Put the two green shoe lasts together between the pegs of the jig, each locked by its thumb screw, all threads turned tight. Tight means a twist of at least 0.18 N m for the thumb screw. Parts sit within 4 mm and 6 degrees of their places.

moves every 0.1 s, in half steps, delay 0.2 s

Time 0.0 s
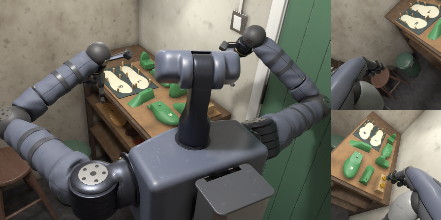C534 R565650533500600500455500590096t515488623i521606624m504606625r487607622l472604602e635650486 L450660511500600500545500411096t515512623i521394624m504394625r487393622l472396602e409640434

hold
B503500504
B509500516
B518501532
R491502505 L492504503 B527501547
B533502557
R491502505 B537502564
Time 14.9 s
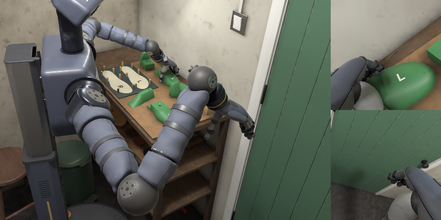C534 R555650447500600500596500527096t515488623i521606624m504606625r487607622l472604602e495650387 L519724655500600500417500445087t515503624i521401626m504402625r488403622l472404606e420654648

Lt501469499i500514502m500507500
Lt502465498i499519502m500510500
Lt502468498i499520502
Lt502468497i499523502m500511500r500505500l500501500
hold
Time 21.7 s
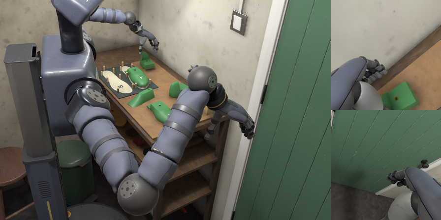C534 R555650447500600500596500527096t515488623i521606624m504606625r487607622l472604602e495650387 L489701687500600500411500455078t515500624i521406625m504406625r488406621l473409608e396636644

L498562499502500501500
L500566500t500492500i500509500m500508500r500509500l500505501
L500558500t500497500i500502500m500501500r500506500l500501501
L498544499t500486501i500507501m500504500r500505500l500501500
L500526500t500496500i500505500m500505500r500504500l499500499
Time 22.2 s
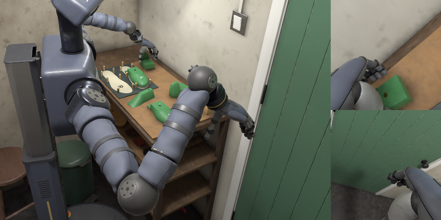C534 R555650447500600500596500527096t515488623i521606624m504606625r487607622l472604602e495650387 L489715687500600500411500455071t515496625i521411625m504411625r488410622l473413610e399638645

L500512500i500504500m500505500r500505500l499501499
Lt500500499i500502499m500505500l499500499
Lt500497500i500502500m500502500l499499498
Lt501485499i500508500m500504500r500504500l499501498
Lt501473496i500514499m500508499r500505500l499503498
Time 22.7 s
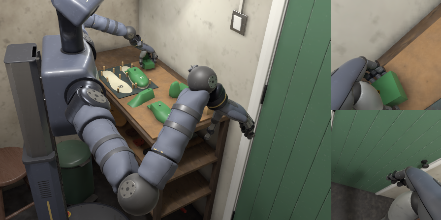C534 R555650447500600500596500527096t515488623i521606624m504606625r487607622l472604602e495650387 L489720687500600501411500455059t515490625i521416625m504416625r488417622l473418611e401640646

L500500500t502467493i500518498m500510498
Lr500505500
Lt501467492i500520497m500512498l500502500
hold
Lr500505499
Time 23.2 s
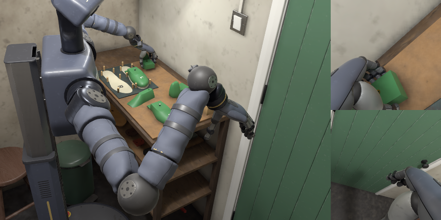C534 R555650447500600500596500527096t515488623i521606624m504606625r487607622l472604602e495650387 L489720687500600501411500455054t516486625i521417626m504417625r488418622l472420609e401640646

L500498500
L500490500
L496478498
L483464489500496500500
L466454479500494500500
L442452465500492500500
L423458453500490500500
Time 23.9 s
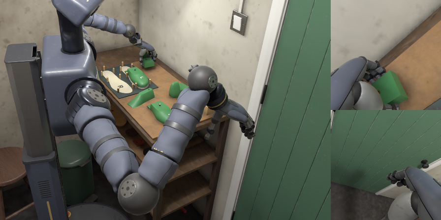C534 R555650447500600500596500527096t515488623i521606624m504606625r487607622l472604602e495650387 L487716686500600500411500454054t516487625i521418625m504418625r487419622l472422609e398638645

L419474451500488500500e434444458
L428490456500488500500
L449506468t499467492m501511498
L469516482499496502500
L488512492
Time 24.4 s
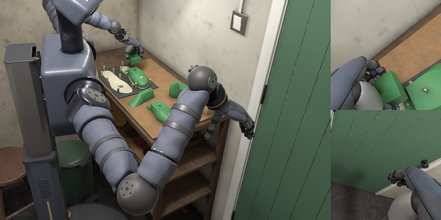C534 R555650447500600500596500527096t515488623i521606624m504606625r487607622l472604602e495650387 L468708675500600501416501445054t516487625i521418625m504418625r487419622l472422609e382623635

hold
L500500500
hold
L498500499
L498508499503502504500
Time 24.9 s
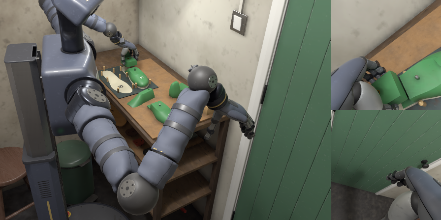C534 R555650447500600500596500527096t515488623i521606624m504606625r487607622l472604602e495650387 L464710672500600500417500444054t515487625i521418625m504418625r487418621l472422609e380621633

L500518500504502504500
L500524500
L500526500502500501500
L500522500
L501518498
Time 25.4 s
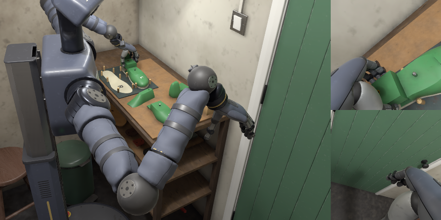C534 R555650447500600500596500527096t515488623i521606624m504606625r487607622l472604602e495650387 L464714672498600502417499444054t515487625i521418625m504418625r487418621l472422609e381623635

L501514498
L498512499
L498512504
L498510504
hold
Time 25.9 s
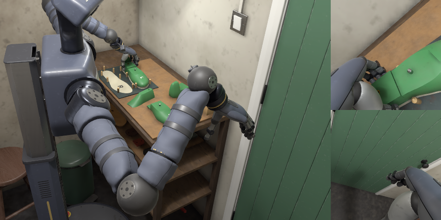C534 R555650447500600500596500527096t515488623i521606624m504606625r487607622l472604602e495649387 L464718672498600503417500445054t515487625i521418625m504418625r488418621l472422609e383625636

hold
L498508504
hold
Lt501474495i499514499m500508499r500503501
Lt500491499i500505500m500503500r500501500
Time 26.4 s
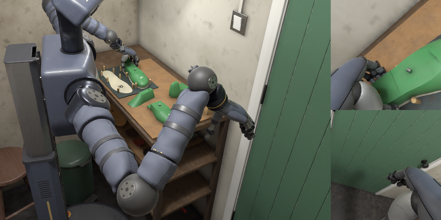C534 R555650446500600500596500527096t515488623i521606624m504606625r487607622l472604602e495649387 L464719672498600504417501445054t515487625i521418625m504418625r488419621l472422609e383626636

Lt500501500i500499500m500499500r500499500l500499500
Lt500502500i500498500m500498500r500498500l500497500
Lt499502500i500496500m500496500r500496500l500496500
Lt500503500i500496500m500495500r499494501l500495500
Lt500509500i500493500m500493500r499488501l501491500
Lt500507500i500496500m500496500r498486501
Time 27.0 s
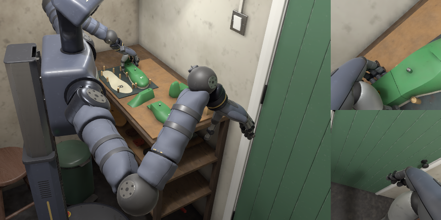C534 R555650447500600500596500527096t515488623i521606624m504606625r487607622l472604602e495650387 L464719672498600504417500445060t515490625i521416626m504416626r489419620l472419609e383626636

Lt500504500r498489500
Lr499497500l500497499
L501496498t500499500r500504500
L501482498
L503466495500502500500
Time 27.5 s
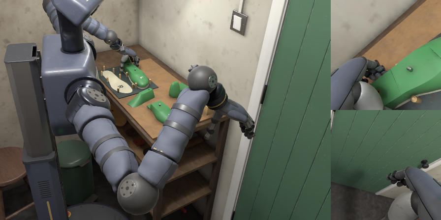C534 R555650447500600500596500527096t515488623i521606624m504606625r487607622l472604602e495650387 L464720673498600503417499444072t515497625i521410626m504410626r487404621l473410609e383626636

L510452476500514500500r500502500
L517446453500530500500
L529452427498546499500e495472487
L539462408498556499500e496492494
L542474400498562499500e496512503
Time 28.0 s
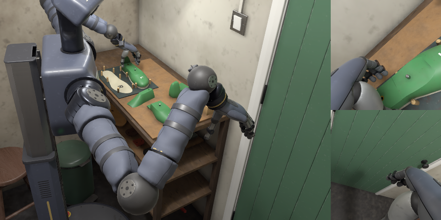C534 R555650447500600500596500527096t515488623i521606624m504606625r487607622l472604602e495650387 L466710667498600503411500454071t515497625i521410626m504410626r487409621l473408608e381620634

L543484399498564499500e501528512
L541492398497564501500
L541496398497564501500
L543500399496564500500
L542506400496562498500
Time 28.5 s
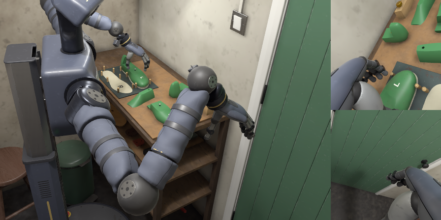C534 R555650447500600500596500527096t515488623i521606624m504606625r487607622l472604602e495650387 L478703640500600502401499510071t515497625i521410626m504410626r487410621l473408608e382623635

L538512409498556499500
L533516425499548502500
L522518446499534502500
L514520467498520499500
L506514483498510499500
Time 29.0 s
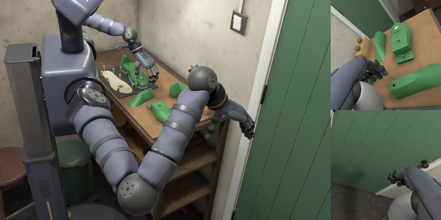C534 R555650447500600500596500527096t515488623i521606624m504606625r487607622l472604602e495650387 L488705614500600501421499562071t515497625i521410626m504410626r487410621l473408608e396636644

hold
hold
hold
hold
Lt500501500i500497500m500499500r500501500
Lt500506500i501492500m500495500r500516497l501508502
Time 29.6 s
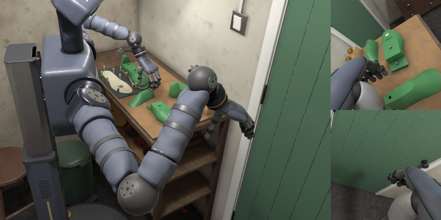C534 R555650447500600500596500527096t515488623i521606624m504606625r487607622l472604602e495650387 L490708610500600500428500569071t515497625i521410626m504410626r487410621l473408608e401640646

Lt500512499i502490500m501489500r501542479l504532499
Lt500514499i502491500m502486500r502546459l507552478
Li502491498m502488499r502532450l505544454
Lt500505499r502511465l502521454
Ll500502475
Lr501500495l500498491
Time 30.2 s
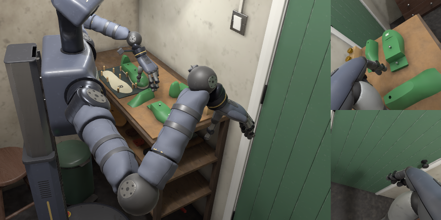C534 R555650447500600500596500527096t515488623i521606624m504606625r487607622l472604602e495650387 L490708610500600500428500569096t515510623i523397625m506396626r489458583l479460589e401640646

Ll500499497
Lt500492501i500502500m500505500r500500499l500499497
Lt500489501i500509500m500513500
Lt500487501m500513500
Lt500488500m500513500
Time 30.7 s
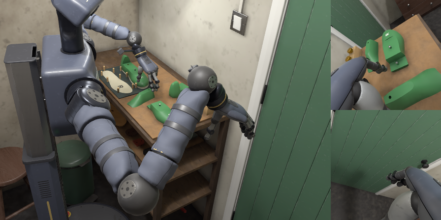C534 R555650447500600500596500527096t515488623i521606624m504606625r487607622l472604602e495650387 L490708610500600500428500569096t515511623i523399626m506394625r490460566l478461561e401640646

Lt500494500i501506499m500505500
Lt500495500i500503499m500505500
Li500504500m500503500
Lt500496500i500499500m500502500
L500502500t500490500i500503500m500504500r500500498l501500498
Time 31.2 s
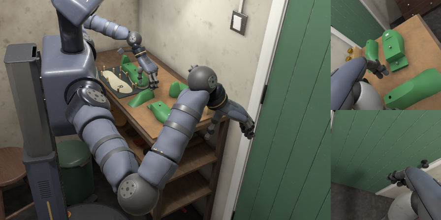C534 R555650447500600500596500527096t515488623i521606624m504606625r487607622l472604602e495650387 L490708610500600500428500569069t515495624i524411625m506411625r490460566l478461560e401640646

L499514502t500497500i500502500m500501500r499500500l501500499
L499530502499500497500t500502500r500500501
L499546502l500500501
L499556502
L500554500
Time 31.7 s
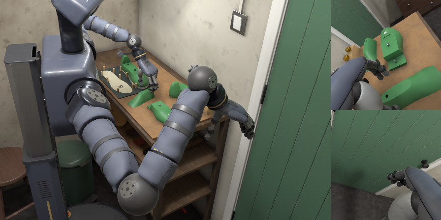C534 R555650447500600500596500527096t515488623i521606624m504606625r487607622l472604602e495650387 L490713610501600499428501569062t515491624i523413625m506413625r490460566l479461559e401640646

L500544500
L500528500
L500516500
hold
hold
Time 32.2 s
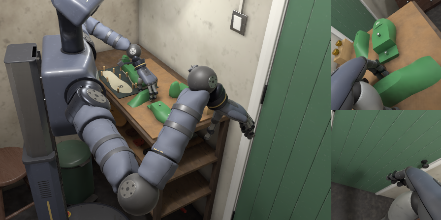C534 R555650447500600500596500527096t515488623i521606624m504606625r487607622l472604602e495650387 L490724610501600499428501569065t515493624i523413625m506413625r490460566l479461560e405644647

hold
L499506502t500495500i500504500m500504500
L499504502t500492500i500503500m500503500r500500499l500500499
Lt501479499i499510500m500510499r500500497l500500498
Lt502466495i499515499m500515498l501500497
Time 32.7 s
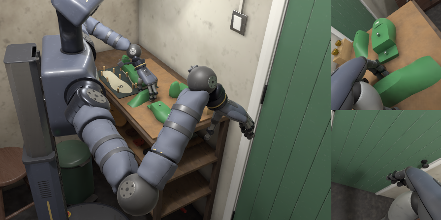C534 R555650447500600500596500527096t515488623i521606624m504606625r487607622l472604602e495650387 L490724610501600500428501569064t515493624i524415625m506414625r490460566l479461560e405644647

Lt502463493i499517498m500515497r500500497
Lt503466491i499516497m500515497r500500497l501499497
L502500496i499517497m499515497r500500497
L501496498t502468491i499517497m499516496r500500497l501500498
L500492500r500500497l500500498
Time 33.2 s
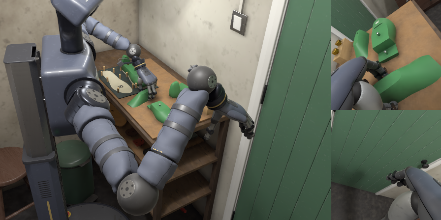C534 R555650447500600500596500527096t515488623i521606624m504606625r487607622l472604602e495650387 L490724610501600500428501569045t515482624i523422625m507423624r490460562l479461556e405644647

L500486500i499517497l500500498
L500484500r500499497l500500498
L500484500
L501484498l500499498
L501486498
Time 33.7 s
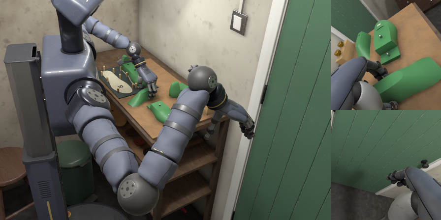C534 R555650447500600500596500527096t515488623i521606624m504606625r487607622l472604602e495650387 L490721610501600499428501569044t515482624i523423625m506424625r491460558l479460553e404643646

L500488500t503468491r499499499
L500492500
L500496500
Lr500499499l500499500
hold
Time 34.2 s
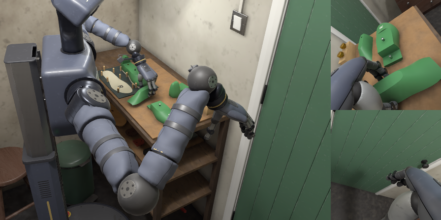C534 R555650447500600500596500527096t515488623i521606624m504606625r487607622l472604602e495650387 L490719610501600499428501569044t515482624i523423625m506424625r490458557l478459551e403642646

hold
L496486507500496500500
L491472518500488500500
L483466539497474501500
L474466561497462501500
L468468578499452502500
L465472585499446502500e443456470
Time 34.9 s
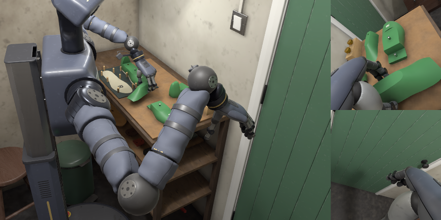C534 R555650447500600500596500527096t515488623i521606624m504606625r487607622l472604602e495650387 L488714615501600499421502561044t515482624i523423625m506424625r490458556l478458551e398637645

L463478589497444501500
L463480589497444501500
L463484589497444501500
L465486590498444499500
L465488590500444500500t504467490r500499500
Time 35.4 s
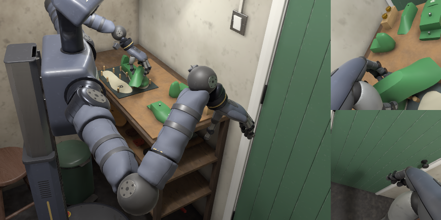C534 R555650447500600500596500527096t515488623i521606624m504606625r487607622l472604602e495650387 L479707638501600497401501515044t515482624i523423625m506424625r490458556l478458551e384625637

L464490587499446502500
L466496583498448499500
L470502574498454499500
L478510554500466500500
L486514533500478500500
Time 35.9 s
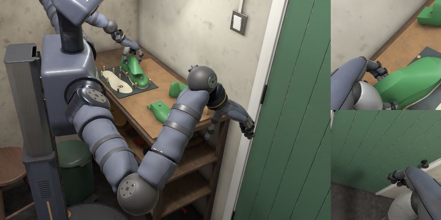C534 R555650447500600500596500527096t515488623i521606624m504606625r487607622l472604602e495650387 L469704662503600496407501463044t516482624i523423625m506424625r490457556l478458551e382615632

L493510514500490500500
Lt503467490i498520496m500518495
Li498518495m500516495
L500502500
hold
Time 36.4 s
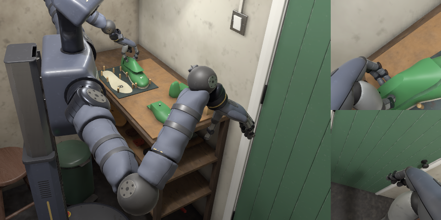C534 R555650447500600500596500527096t515488623i521606624m504606625r487607622l472604602e495650387 L465706671504600497416501446026t517470622i523429625m506430623r490457556l478458551e385612632

Lt501481494i499512497m500511496
Lt500493498i500503499m500504499
Lt500501500i500499500m500499500
Lt500502500i500497500m500497500
Lt500503500i500496500m500496500
Lt500503500i500496500m500495500
L500502500t499516501i500487501m500487501r500502503l500501501
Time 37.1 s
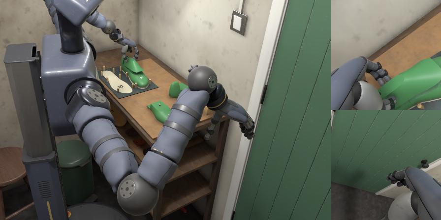C534 R555650447500600500596500527096t515488623i521606624m504606625r487607622l472604602e495650387 L465706671504600497416502446029t517473623i523429625m506430624r490457556l478458551e385612632

Lt499516501i501488501r500501503l501502505
Li501491500m500491501r500502507l500501504
Lr500500504l500501503
Lt500502500r500500504l500500502
Lm500499500r500500502
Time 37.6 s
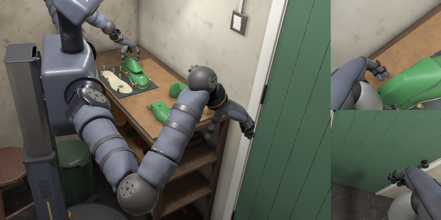C534 R555650447500600500596500527096t515488623i521606624m504606625r487607622l472604602e495650387 L465707671504600497416501446059t515489624i523415626m506416625r490458560l478460555e385612633

Lr500500502l501500502
Lr500500502
Lr500500502l500500502
Lr500501501
Lr500501501
hold
Ll501501501
L500502500
L502510501493498496500
L503520499488496492500
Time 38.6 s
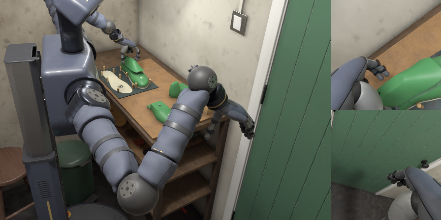C534 R555650447500600500596500527096t515488623i521606624m504606625r487607622l472604602e495650387 L465707671504600497416501446062t515491624i524415625m506415625r490460566l478460559e385612633

L502524501490496493500
L500522500495498497500
L500516500498500499500
L500510500
hold
